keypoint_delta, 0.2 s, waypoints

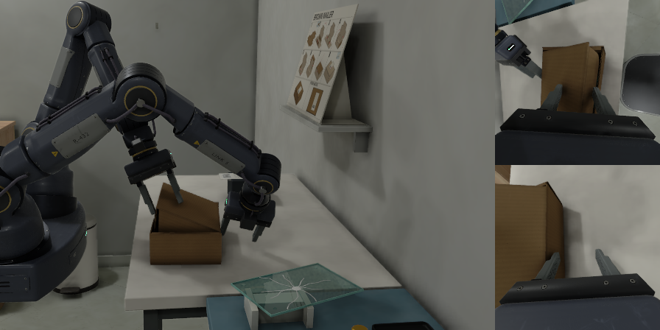R -8 449 1234, -23 80 56, 97 22 9, 69. L -186 380 1233, 41 88 -22, -91 40 -9, 58. Base. Camera 496, 1 22 98, 100 -3 0

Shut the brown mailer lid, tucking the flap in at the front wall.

R500500500496499500504501501 L502501500502498500494502500 B500500500
